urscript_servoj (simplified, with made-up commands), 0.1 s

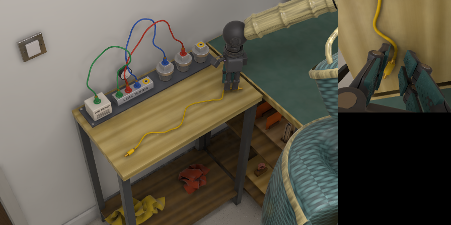R joints 113 24 53 102 108 60 -11, 722 -22 39, -1 1 -100, 98 -20 -1, 26. Torso joints 575. Camera -449 558 1389, 62 -18 -76, -31 -95 -2
servoj([1.9698, 0.4111, 0.9333, 1.7867, 1.8806, 1.0505, -0.1988])
rq_move(196)
set_torso([0.575])

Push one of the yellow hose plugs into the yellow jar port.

servoj([1.9712, 0.4114, 0.9240, 1.7947, 1.8720, 1.0450, -0.1761])
rq_move(184)
